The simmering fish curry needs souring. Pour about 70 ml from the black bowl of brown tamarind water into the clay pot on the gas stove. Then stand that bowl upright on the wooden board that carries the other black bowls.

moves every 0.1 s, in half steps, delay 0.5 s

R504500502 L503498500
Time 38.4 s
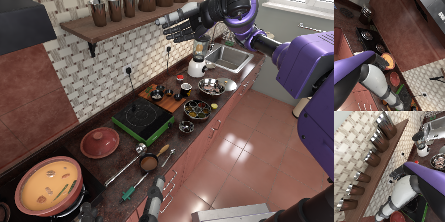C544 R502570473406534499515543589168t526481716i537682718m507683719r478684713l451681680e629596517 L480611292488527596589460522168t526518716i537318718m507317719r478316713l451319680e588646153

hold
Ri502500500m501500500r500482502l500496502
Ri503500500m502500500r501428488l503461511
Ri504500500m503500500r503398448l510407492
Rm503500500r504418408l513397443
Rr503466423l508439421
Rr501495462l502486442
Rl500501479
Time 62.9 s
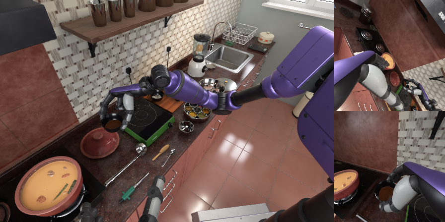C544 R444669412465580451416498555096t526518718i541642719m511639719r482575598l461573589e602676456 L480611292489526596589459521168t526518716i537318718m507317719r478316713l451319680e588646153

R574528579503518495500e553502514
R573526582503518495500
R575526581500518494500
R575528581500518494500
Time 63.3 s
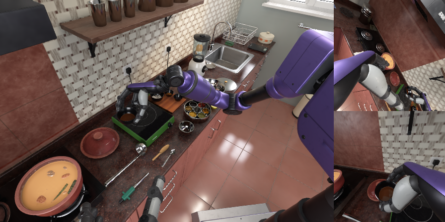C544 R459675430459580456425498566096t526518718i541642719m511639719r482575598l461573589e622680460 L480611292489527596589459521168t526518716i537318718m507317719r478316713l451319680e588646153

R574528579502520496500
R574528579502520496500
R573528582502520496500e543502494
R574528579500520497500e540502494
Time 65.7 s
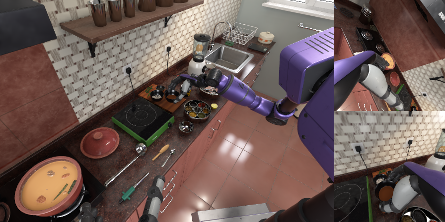C544 R522701504443581486476500597096t526518718i541642719m511639719r482575598l461573589e685685446 L480611292489527596589460522168t526518716i537318718m507317719r478316713l451319680e588646153

hold
R503504500e475504511
R500510500e475506509
R497520497e475510499
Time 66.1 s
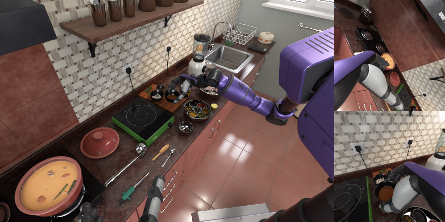C544 R522701504443581486476499597096t526518718i541642719m511639719r482575598l461573589e685685446 L480611292489527596589460522168t526518716i537318718m507317719r478316713l451319680e588646153

R496530496e475512490
R499542496e477514483
R501548499501502501500e480514480
R506546500
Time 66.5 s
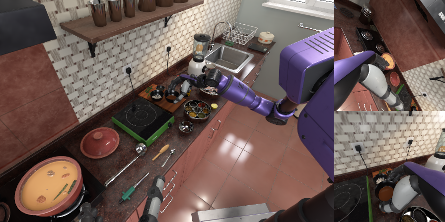C544 R522702504443581486476500597096t526518718i541642719m511639719r482575598l461573589e685685446 L480611292489527596589460522168t526518716i537318718m507317719r478316713l451319680e588646153

R504538499
R504526499
R503518500
R504512502
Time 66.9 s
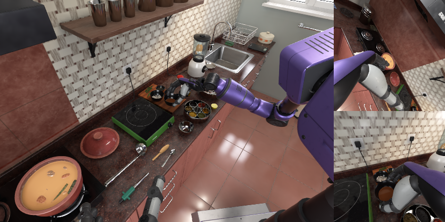C544 R520710503443581486476500597096t526518718i541642719m511639719r482575598l461573589e685686444 L480611292489527596589460522168t526518716i537318718m507317719r478316713l451319680e588646153

R503508500
hold
R503500500
hold
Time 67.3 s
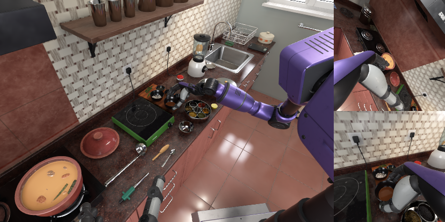C544 R521717503443581487476499597096t526518718i541642719m511639719r482575598l461573589e687687440 L480611292489527596589460522168t526518716i537318718m507317719r478316713l451319680e588646153

hold
Rt501509500i499493500m500497500
Rt499500500i500499500m500499500l500500501
Rt500499500i500501500m500501500l500500501
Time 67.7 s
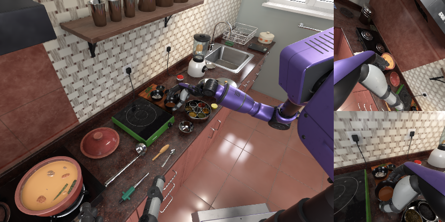C544 R521719503443581487476499597096t526518718i541642719m511639719r482575598l461573589e687687439 L480611292489527596589460522168t526518716i537318718m507317719r478316713l451319680e588646153

Rt500498500i500503500m500503500l501500500
Rt500497500i500504500m500504500l501500500
Rt500493500i500509500m500511500r500499503l501499503
Rt500493500i500509500m500511500r500500506l502496508
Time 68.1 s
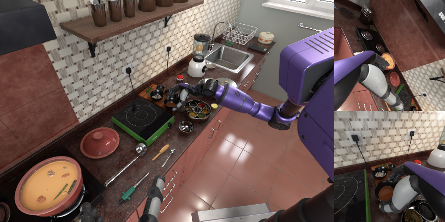C544 R521719503443581487477499597098t526517718i541642719m511639719r482575598l461573589e687687439 L480611292489527596589460522168t526518716i537318718m507317719r478316713l451319680e588646153

Rt500497500i500506500m500508500r500498506l501498506
Rr500496510l502496506
Rt500501500r500498507l502497505
R503496500t500501500m500501500r500501506l502498505
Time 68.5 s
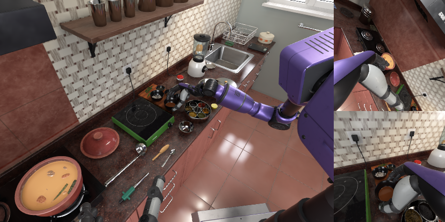C544 R521719503443581487477499597108t526512718i541648719m511645719r482575599l461573590e687687439 L480611292489527596589460522168t526518716i537318718m507317719r478316713l451319680e588646153

R503490500r500500504l501500503
R503480500l501500503
R503468500r500499502l500501502
R503452500r500499502l500501502e470498530
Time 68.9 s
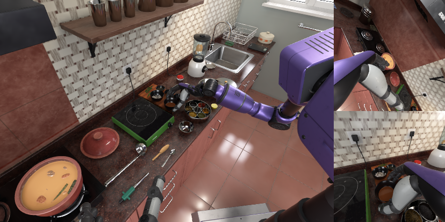C544 R521719503443581487477499597118t526509718i542654719m511653719r482571609l462568598e687687439 L480611292489527596589460522168t526518716i537318718m507317719r478316713l451319680e588646153

R503440500
R514432504
R534428507
R548432511e505480539
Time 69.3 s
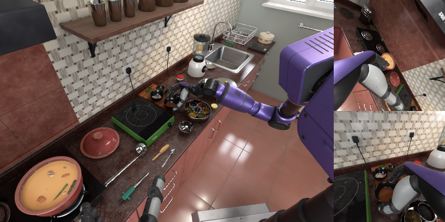C544 R521715503442581487477499597118t526510718i542654719m511654719r482571614l463567603e687687439 L480611292489527596589460522168t526518716i537318718m507317719r478316713l451319680e588646153

R550442511e511478536
R543454509
R534464507
R525474507
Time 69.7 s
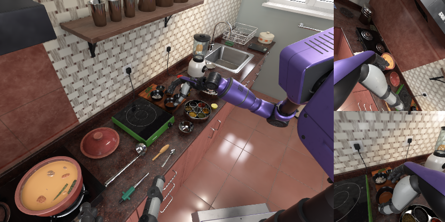C544 R523703504442581488478498597118t526510718i542654719m511654719r483571615l462568604e686686443 L480611292489526596589460522168t526518716i537318718m507317719r478316713l451319680e588646154

R518484505
R510490502
hold
hold
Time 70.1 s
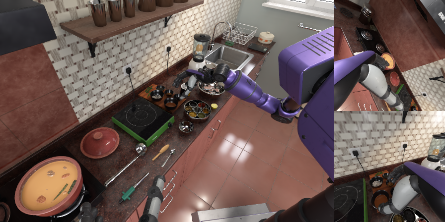C544 R533690506442581487477499597118t526510718i542654719m511654719r483571615l462568604e694681447 L480611292489526596589460522168t526518716i537318718m507317719r478316713l451319680e588646153

hold
hold
hold
hold
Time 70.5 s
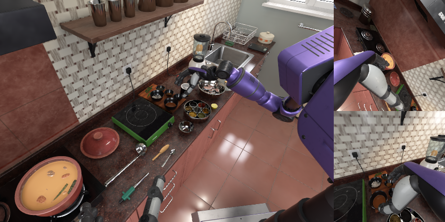C544 R535688507443581487477499597118t526510718i542654719m511654719r483571615l462568604e696680448 L480611292489527596589460522168t526518716i537318718m507317719r478316713l451319680e588646153

hold
hold
hold
hold
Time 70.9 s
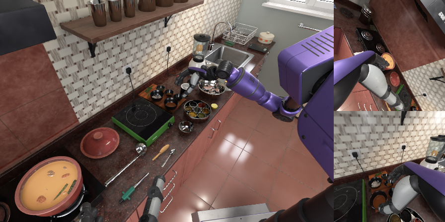C544 R535688507443581487477499597118t526510718i542654719m511654719r483571615l462568604e696679448 L480611292489527596589460522168t526518716i537318718m507317719r478316713l451319680e588646153

hold
hold
hold
hold
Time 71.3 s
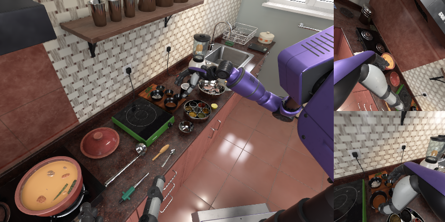C544 R535688507443581487477499597118t526510718i542654719m511654719r483571615l462568604e696679448 L480611292489527596589460522168t526518716i537318718m507317719r478316713l451319680e588646153

hold
hold
hold
hold
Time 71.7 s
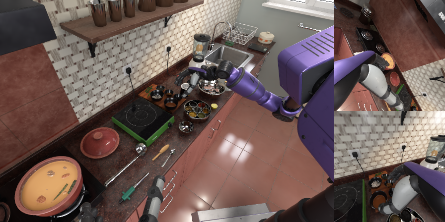C544 R535688507443581487477499597118t526510718i542654719m511654719r483571615l462568604e696679448 L480611292489527596589460522168t526518716i537318718m507317719r478316713l451319680e588646153

hold
hold
hold
hold
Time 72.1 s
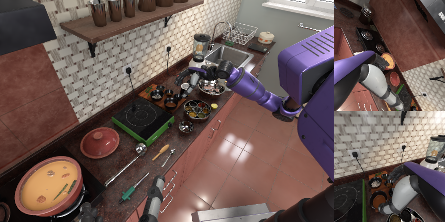C544 R535688507443581487477499597118t526510718i542654719m511654719r483571615l462568604e696679448 L480611292489527596589460522168t526518716i537318718m507317719r478316713l451319680e588646153

done
